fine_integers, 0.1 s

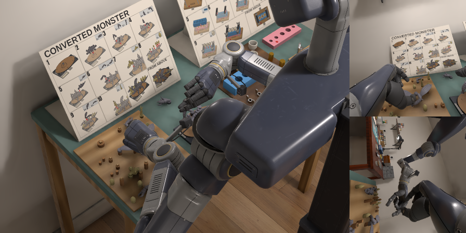R 421 0 160, 26 85 -46, -68 50 54, 8, tips 15 30 125, 15 64 126, 6 43 74, -10 40 66, -21 39 60. L 454 122 104, 42 -40 -81, -90 -25 -35, 24, tips 15 -20 124, 15 -74 126, 7 -44 74, -10 -40 66, -22 -39 60. Base. Camera -402 787 1345, 50 -46 -73, -66 -75 1
42119,41,15952,-7006,21542,11353,832,1499,3015,12463,1538,6355,12574,632,4339,7443,-954,4046,6579,-2147,3899,5969,45398,12248,10422,22651,-18930,9518,2404,1516,-1981,12410,1521,-7388,12557,665,-4383,7417,-995,-4048,6626,-2163,-3944,5984,0,0,0

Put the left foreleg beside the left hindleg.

42113,54,15959,-7007,21538,11356,880,1510,2994,12467,1526,6395,12576,627,4318,7429,-955,4050,6510,-2130,3892,5966,45637,12130,6955,22785,-18777,9530,2433,1506,-2004,12408,1512,-7430,12558,664,-4387,7357,-998,-4044,6595,-2103,-3926,5902,5,-7,-1
